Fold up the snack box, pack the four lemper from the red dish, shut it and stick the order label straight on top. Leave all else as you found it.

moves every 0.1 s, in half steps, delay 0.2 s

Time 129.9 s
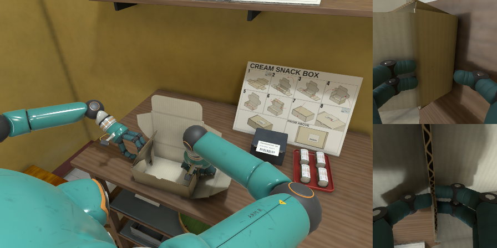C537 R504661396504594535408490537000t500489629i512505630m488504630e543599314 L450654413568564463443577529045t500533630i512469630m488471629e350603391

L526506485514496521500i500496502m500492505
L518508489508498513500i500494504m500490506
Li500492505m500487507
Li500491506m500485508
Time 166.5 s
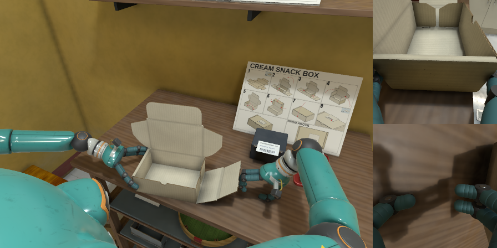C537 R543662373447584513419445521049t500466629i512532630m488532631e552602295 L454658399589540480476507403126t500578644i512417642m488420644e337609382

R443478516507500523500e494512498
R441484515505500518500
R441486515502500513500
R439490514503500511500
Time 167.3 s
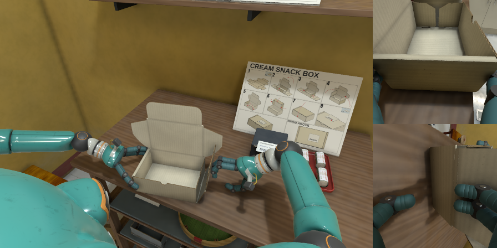C537 R518654379424563519439422516048t500466629i512532630m488532631e549609296 L455658399589540480476507403126t500578644i512416642m488420644e337609382

R448506513499500491500
R453504510496502480500e503484509
R451508508496504472500e509476511
R456508505496504472500i500505504m500506505
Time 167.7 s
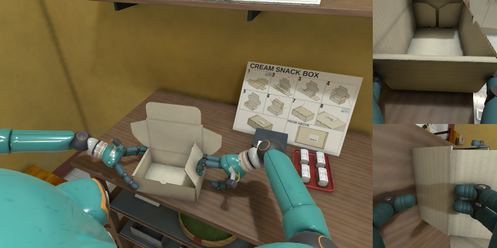C537 R508654382426564519438423516046t500466629i512530629m488530629e547611297 L454658400589541481476507403126t500578644i512416641m488420643e337609382

R467508504497502476500i500507505m500508506
R491502503498502485500m500505503
R500500500500502494500
Ri500500501m500500499
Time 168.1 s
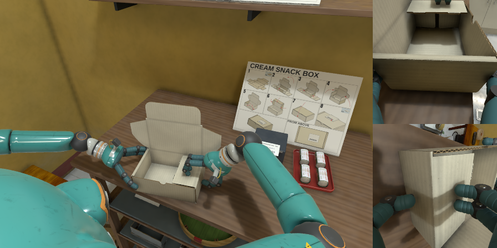C537 R500655384439577519425436519049t500466629i512533631m488533631e549606299 L454658400589540480476507403126t500578644i512416641m488419643e337609382

Rm500498498
Rm500497498
Ri500498500
R499500502m500499500
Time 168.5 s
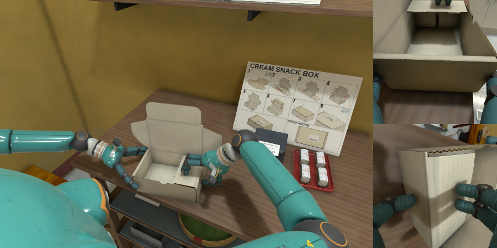C537 R500655384441578520424438520050t500467629i512534632m488533631e549606299 L454658400589541480476507403126t500578644i512416641m488420643e337609382

R497496503i500497500
R497494503501500498500
R497494503i500497499
R496494505
R496494505t500502500
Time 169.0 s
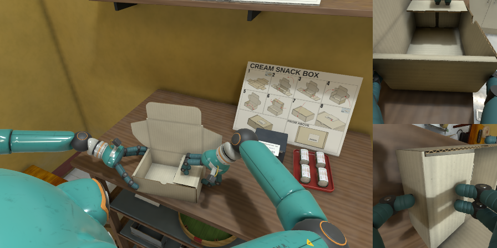C537 R500654384442579520424438520050t500466629i512533632m488532631e549605299 L454658400589540480476507403126t500578644i512416641m488420643e337609382

Rt500503500
Rt500504500
R496500501
Rt500505499
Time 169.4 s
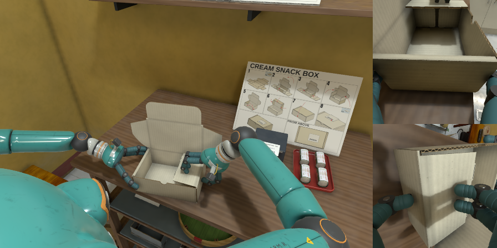C537 R500653385442579520423439520051t500464630i512532631m488532631e549605300 L454658400589540481476507403126t500577644i512416641m488420643e337609382

Rt500503500i500499500m500496500
R496502499501500498500t500502500m500495500
R496502499501500496500m500495500
R497504497500502492500t500505499i500498499m500498499
R497508495500502487500t500506499i500497499
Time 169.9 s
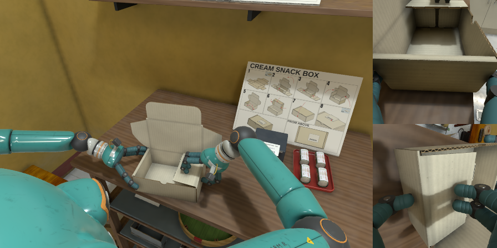C537 R500653385443580520423440520049t500464630i512531631m488530631e549605300 L454658400589540481476507403126t500577644i512416641m488420643e337609382

R497510495500502485500t500506498m500498499
R497510495500502485500
R498510493499504483500t500503499
R500510494499504483500t500504500i500495500m500497500
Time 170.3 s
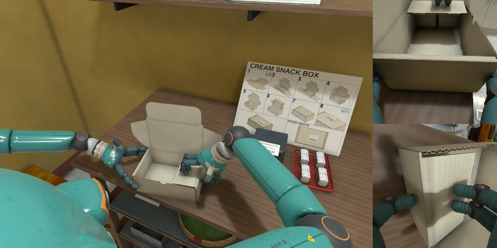C537 R500654384451584522418447521045t500468629i512531630m488528630e550603300 L454658400589541480476507403126t500578644i512416641m488420643e337609382

R499510496501502484500
R499510496500502485500
R499510496500502485500t500502500i500496500m500498500
R499512496499502483500t500502500
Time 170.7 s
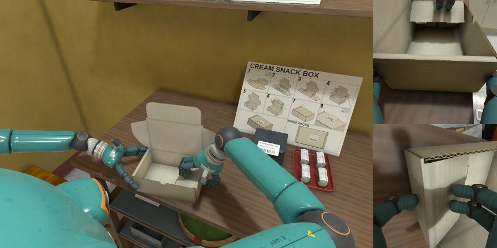C537 R500656383462590523413457523039t500471629i512528630m488526630e550601301 L454658399589541480475507403126t500578644i512416641m488420643e337609382

R501510498499502483500t500502500m500498500
R501510498501500484500t500503499i500497500
R501512498500500485500m500498500
R501512498498502485500i500497500
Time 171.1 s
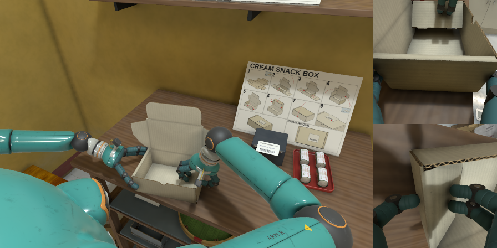C537 R500658382473594523409468524035t500473629i512526630m488524630e550600302 L454658399589540480475507403126t500578644i512416641m488420643e337609382

R501512498498502485500t500502500i500497500
R500510500500500485500i500497500m500498500
R500510500502500488500t500502500
R502506501500500492500t500502500i500497500m500498500
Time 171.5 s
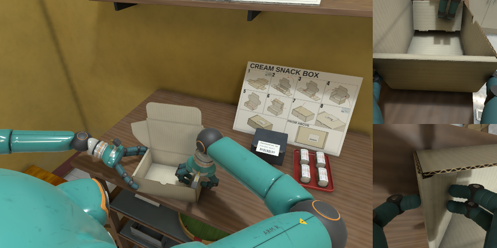C537 R500660382484596523406478525032t500474628i512525630m488522630e549600305 L454658399589540480475507403126t500578644i512416641m488420643e337609382

Rt500503500i500496500m500498500
Rt500504499m500498499
R500502500t500502500m500498500
Ri500498499m500499500
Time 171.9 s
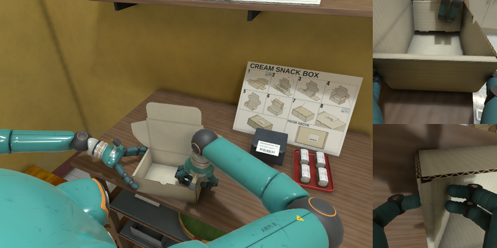C537 R500661382488597523405483525029t500476628i512523630m488521630e548600306 L454658399589540480475507403126t500578644i512416641m488420643e337609382

Rt500501501i500499500m500500501
Rt500500501m500501501
R500504500
R502508501
